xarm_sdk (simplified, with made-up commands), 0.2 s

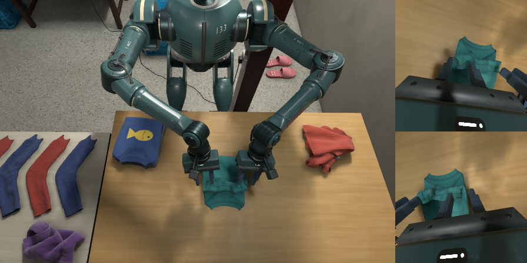R 615 2 81, 41 15 -90, 9 -99 -12, 37. L 615 144 81, 42 -13 -90, -3 -99 13, 38. Base. Camera 804 -35 859, -43 2 -90, 1 100 2
right.set_servo_cartesian([615.2, 2.3, 81.2, -172.3, -24.9, 1.8])
right.set_gripper_position(290)
left.set_servo_cartesian([615.4, 143.8, 81.0, 171.5, -24.8, 1.7])
left.set_gripper_position(293)
base.move(0.0, 0.0, 0.0)

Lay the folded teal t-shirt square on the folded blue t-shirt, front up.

right.set_servo_cartesian([613.4, -1.4, 96.9, -172.8, -24.3, 1.7])
left.set_servo_cartesian([614.4, 144.1, 96.1, 172.3, -24.0, 1.4])
left.set_gripper_position(370)
